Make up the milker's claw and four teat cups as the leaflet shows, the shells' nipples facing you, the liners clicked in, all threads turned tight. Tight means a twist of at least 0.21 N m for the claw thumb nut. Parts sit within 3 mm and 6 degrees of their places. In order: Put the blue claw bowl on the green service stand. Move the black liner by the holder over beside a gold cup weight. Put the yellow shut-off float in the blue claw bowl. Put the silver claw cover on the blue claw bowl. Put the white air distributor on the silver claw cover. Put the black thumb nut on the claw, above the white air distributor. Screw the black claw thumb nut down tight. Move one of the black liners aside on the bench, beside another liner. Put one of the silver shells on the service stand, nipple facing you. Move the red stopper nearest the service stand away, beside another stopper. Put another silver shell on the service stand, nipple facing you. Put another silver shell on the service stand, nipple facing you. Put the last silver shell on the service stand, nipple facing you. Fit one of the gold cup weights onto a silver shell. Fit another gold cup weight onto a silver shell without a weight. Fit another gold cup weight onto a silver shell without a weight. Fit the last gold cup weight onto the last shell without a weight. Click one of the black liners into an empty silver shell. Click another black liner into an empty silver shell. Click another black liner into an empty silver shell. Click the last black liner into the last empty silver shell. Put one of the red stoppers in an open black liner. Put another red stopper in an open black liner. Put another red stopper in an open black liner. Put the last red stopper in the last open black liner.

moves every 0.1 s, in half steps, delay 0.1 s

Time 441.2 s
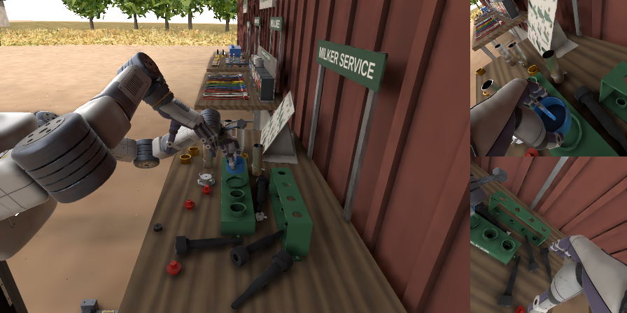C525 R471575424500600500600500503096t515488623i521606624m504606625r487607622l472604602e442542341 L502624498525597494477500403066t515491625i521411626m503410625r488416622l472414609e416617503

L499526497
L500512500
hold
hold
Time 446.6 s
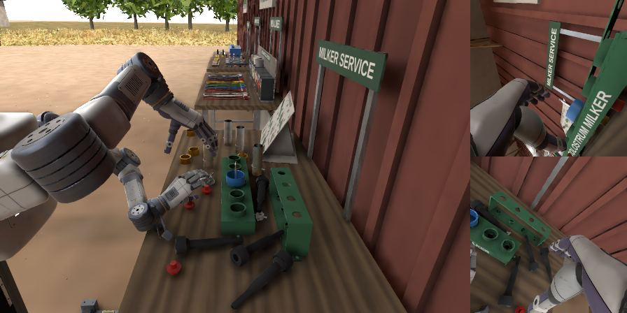C525 R471575424500600500600500503096t515488623i521606624m504606625r487607622l472604602e442542341 L471635472562525575451587511081t515501625i521405626m504405626r488405622l472405607e390631512

L500458500
L502440501
L502430501e514476513
L500432500e516476512
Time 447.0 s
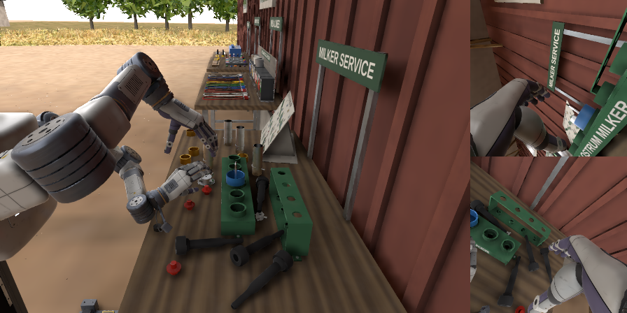C525 R471575424500600500600500503096t515488623i521606624m504606625r487607622l472604602e442542341 L472625472562525575451587511081t515501625i521405626m504405626r488405622l472405607e391629513

L498448499
L500466500
hold
L500494500
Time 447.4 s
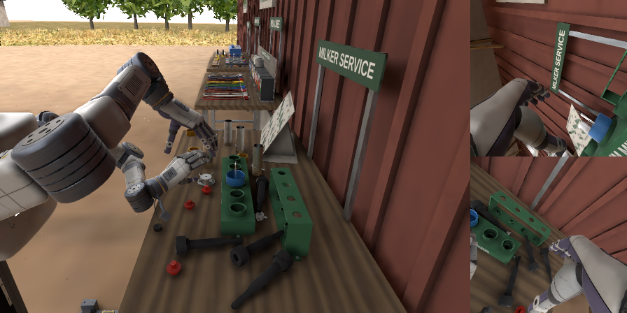C525 R471575424500600500600500503096t515488623i521606624m504606625r487607622l472604602e442542340 L471616472562525575451587511081t515501625i521405626m504405626r488404622l472405607e394625515

hold
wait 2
B500501498
B500503492
B500507482
